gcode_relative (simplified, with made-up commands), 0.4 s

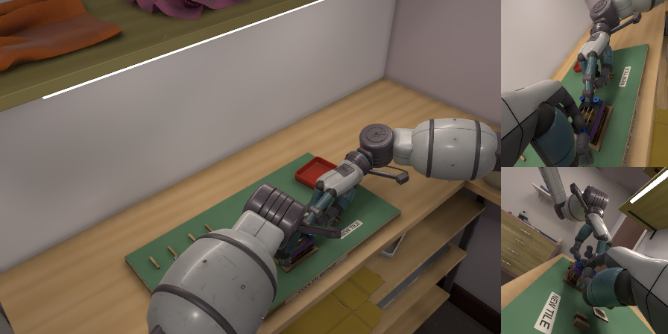R 620 -93 24, -1 61 -79, 1 79 61, 0, tips 45 96 117, 40 136 150, 8 50 80. L 587 35 63, 0 1 -100, -72 69 0, 0, tips 24 -43 132, 27 -72 135, 9 -54 92. Base. Camera 135 471 799, 61 -48 -63, -64 -77 -3

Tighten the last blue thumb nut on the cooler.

T2 G91 G1 X0.0 Y0.0 Z0.0 A0.0 B0.0 C0.0 S0.4
T2 M100 (thumb) 0.8 -8.8 -4.8
T2 M100 (index) 2.1 7.7 -5.0
T2 M100 (middle) 0.1 0.2 -4.7
